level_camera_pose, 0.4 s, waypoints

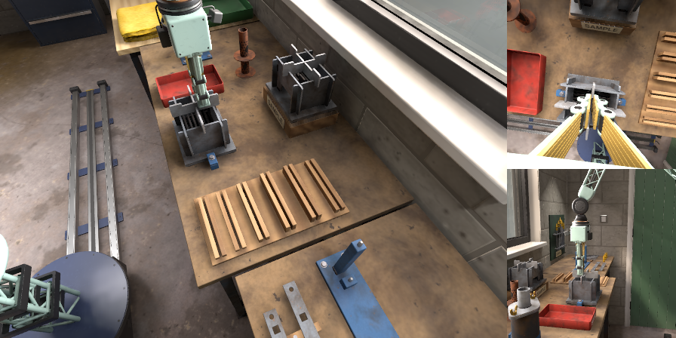R -158 475 592, 0 100 1, 37 1 -93, 4. Camera 1429, -2 81 59, 100 3 0
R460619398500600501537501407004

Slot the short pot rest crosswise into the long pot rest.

R461621398500600501537501407000
